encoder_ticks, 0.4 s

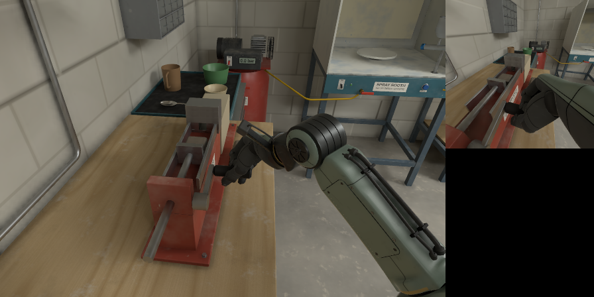R joints -45 4 115 -6 -70 57, 473 422 155, 0 58 -82, 100 0 0, 0, tips 20 37 150, 25 40 91, 6 63 145, -14 53 135. Torso joints 798. Camera -38 362 565, 83 12 -55, 14 -99 -1
1532,2094,3361,1977,1247,2692,0,20,37,150,25,40,91,6,63,145,-14,53,135,798

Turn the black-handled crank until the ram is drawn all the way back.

1474,2099,3477,1934,1117,2723,0,20,34,149,25,39,91,7,49,138,-15,48,132,798
